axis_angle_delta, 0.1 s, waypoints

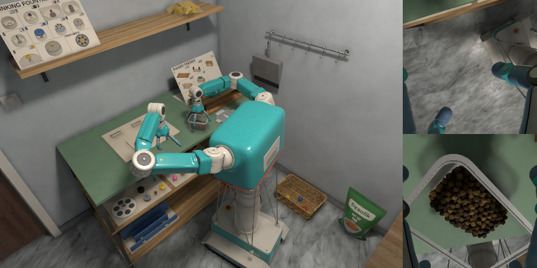R 473 -170 75, 1 0 -100, -96 -29 -1, 126, tips 0 -83 117, 82 0 117, 0 81 117, -81 0 117. L 367 266 238, 0 -1 -100, 27 -96 1, 66, tips 0 40 120, 95 0 110, 0 -40 120, -95 0 110. Base. Camera -463 985 1167, 48 -60 -64, -82 -57 -7

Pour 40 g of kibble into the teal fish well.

right position: 0.0 0.0 -0.3; rotation: 0.13 0.78 0.61 0.3; thumb: 0.0 0.1 0.0; index: -0.1 0.0 0.0; middle: 0.0 0.1 0.0; ring: 0.0 0.0 0.0
left position: 0.0 0.0 0.0; gripper: 6.6; thumb: 0.0 -0.1 0.0; index: 0.0 0.0 -0.1; middle: 0.0 0.0 0.1; ring: -0.2 0.0 -0.2
base: 0.0 0.0 0.0
